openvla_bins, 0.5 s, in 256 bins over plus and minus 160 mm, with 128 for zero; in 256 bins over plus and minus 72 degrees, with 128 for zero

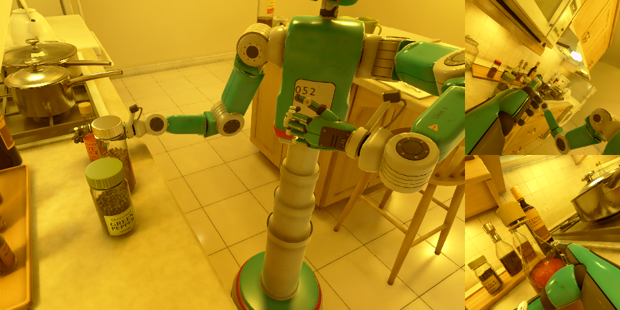R -332 -33 711, -41 56 -72, -91 -31 27, 63, tips 10 -15 78, 14 87 72, 3 73 81, -8 72 79, -19 76 62. L 121 -74 488, -16 -58 80, 99 -8 14, 0, tips 43 -63 53, 15 -53 69, 3 -56 73, -9 -51 69, -21 -45 60. Camera 463, 2 -81 -59

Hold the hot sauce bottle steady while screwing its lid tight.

129 127 130 128 128 128 255 128 130 129 128 116 137 128 128 128 128 129 128 128 127 129 128 128 128 128 128 128 0 128 128 128 128 128 128 128 128 128 128 128 128 128 128 128
